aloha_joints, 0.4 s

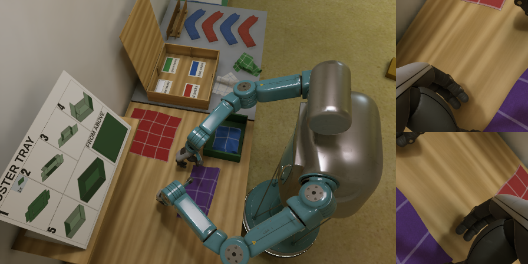R joints 83 -7 -84 59 57 -79 59, 538 83 52, -33 -4 -94, 93 13 -34, 46, tips 15 17 124, 21 77 125, 4 77 125. L joints 69 44 -61 85 62 -78 21, 561 275 52, -34 8 -94, -91 22 34, 45, tips 15 -17 124, 21 -77 126, 4 -77 125. Torso joints 252. Base. Camera 362 618 1256, 13 -50 -85, -97 -25 0
[1.206, 0.771, -1.062, 1.479, 1.087, -1.363, 0.364, 0.47, 0.015, -0.017, 0.124, 0.021, -0.077, 0.126, 0.004, -0.077, 0.125, 1.457, -0.114, -1.468, 1.037, 1.000, -1.377, 1.033, 0.47, 0.015, 0.017, 0.124, 0.021, 0.077, 0.125, 0.004, 0.077, 0.125, 0.252, 0.000, 0.000, 0.000]

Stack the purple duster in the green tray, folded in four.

[1.179, 0.827, -1.032, 1.546, 1.182, -1.272, 0.099, 0.49, 0.015, -0.016, 0.124, 0.021, -0.078, 0.126, 0.004, -0.078, 0.125, 1.472, -0.020, -1.509, 1.259, 1.002, -1.292, 0.918, 0.49, 0.015, 0.016, 0.124, 0.021, 0.078, 0.125, 0.004, 0.078, 0.125, 0.252, 0.000, 0.000, 0.000]
